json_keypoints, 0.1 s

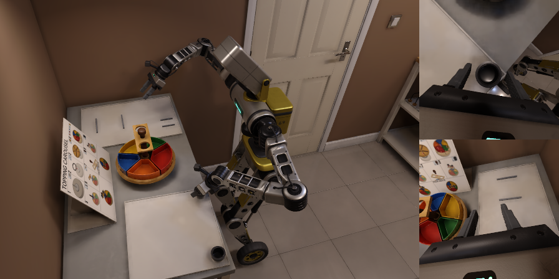R 511 -285 237, 71 9 -70, 13 -99 0, 51. L 346 233 53, 28 -44 -86, -85 -53 0, 76. Base. Camera 579 1116 1188, -21 -71 -68, -97 26 3
{"right": {"points": [425.9, -296.0, 320.9, 506.6, -249.4, 237.2, 516.0, -320.1, 237.3]}, "left": {"points": [312.9, 285.5, 155.7, 305.5, 207.3, 53.1, 386.7, 258.6, 53.0]}, "base": [0.0, 0.0, 0.000]}

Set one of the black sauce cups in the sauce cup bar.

{"left": {"points": [312.8, 285.5, 155.7, 322.5, 218.0, 53.0, 369.8, 247.9, 53.1]}}
